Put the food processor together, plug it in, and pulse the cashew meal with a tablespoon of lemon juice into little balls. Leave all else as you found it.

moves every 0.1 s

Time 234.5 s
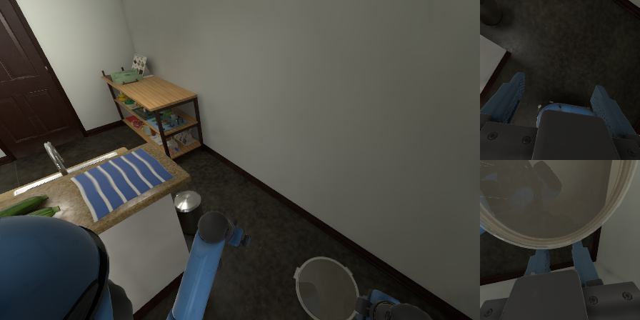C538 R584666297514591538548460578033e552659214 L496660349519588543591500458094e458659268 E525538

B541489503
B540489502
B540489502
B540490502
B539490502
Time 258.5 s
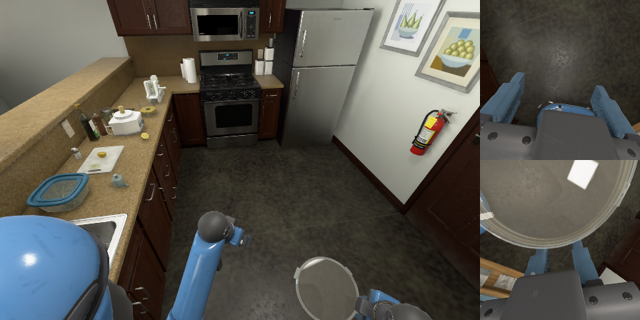C538 R584667297514591538548460578033e551659211 L495660349519588543591500458094e458659266 E525538

B539508525
B538508525
B537508524
B536508523
B535508523
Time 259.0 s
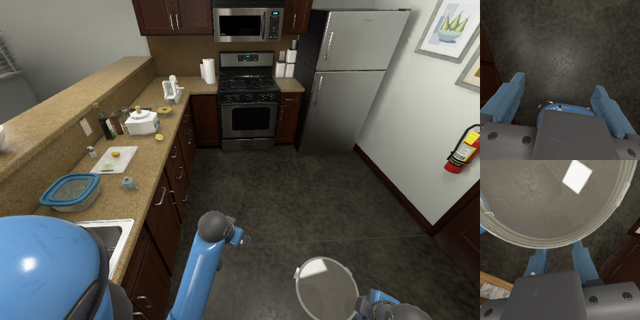C538 R584667297514591538548460578033e551659211 L495660349519588543591500458094e458659266 E525538

B534507522
B534507522
B533507521
B532506521
B531506520
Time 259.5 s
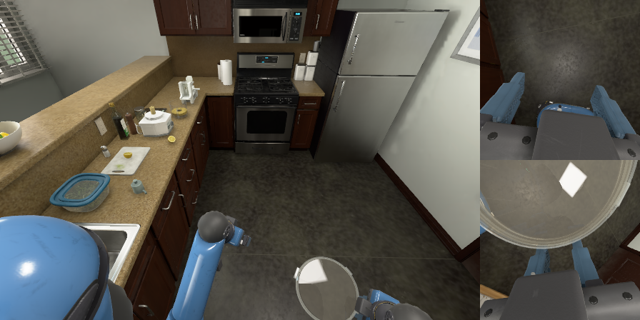C538 R584666297514591538548460578033e551659212 L496660349519588543591500458094e458659266 E525538

B530506519
B528506518
B527506518
B526506517
B525505516
